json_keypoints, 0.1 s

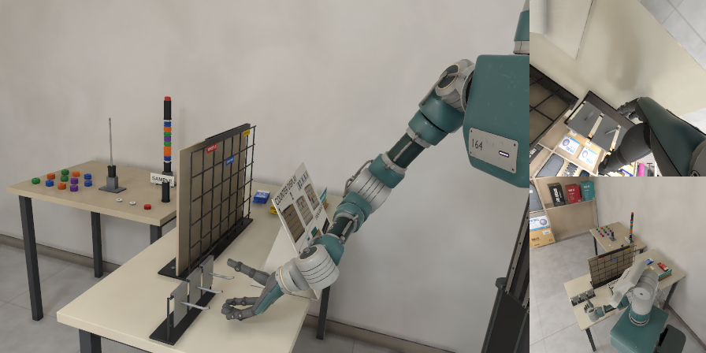R 561 -137 105, 90 -43 1, 0 -2 -100, 94, tips 15 -8 124, 21 101 126, 4 102 125, -12 102 122, -28 102 104. Base. Camera 621 687 623, -14 -95 -29, -99 12 7
{"arm": {"points": [453.0, -85.1, 103.7, 561.2, -136.0, 161.8, 561.4, -137.8, 47.4], "thumb": [15.2, -7.8, 124.4], "index": [21.1, 101.3, 125.7], "middle": [4.0, 101.9, 125.3], "ring": [-12.5, 102.3, 121.8], "little": [-28.3, 101.5, 103.9]}, "base": [0.0, 0.0, 0.000]}

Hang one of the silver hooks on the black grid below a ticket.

{"arm": {"points": [457.6, -87.6, 102.0, 565.8, -138.4, 160.3, 566.1, -140.1, 45.9], "thumb": [15.2, -7.9, 124.5], "index": [21.1, 101.3, 125.8], "middle": [4.0, 102.3, 125.3], "ring": [-12.4, 102.7, 121.7], "little": [-28.2, 101.7, 103.8]}, "base": [0.0, -0.1, 0.000]}
